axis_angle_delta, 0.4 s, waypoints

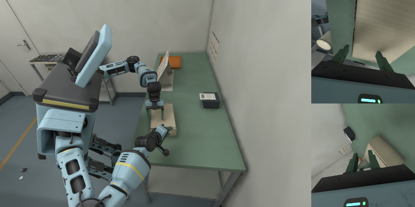R 514 -201 157, 65 58 -49, -51 -14 -85, 30. L 465 -34 109, -11 -33 -94, 98 -18 -5, 80. Base. Camera 397 -709 802, 9 76 -64, 98 -19 -8

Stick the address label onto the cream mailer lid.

right position: 0.0 0.0 0.1; rotation: -0.17 -0.98 0.08 0.1
left position: 5.9 2.8 3.7; rotation: -0.44 -0.86 -0.25 8.5; gripper: 3.0
base: 0.0 0.0 0.0
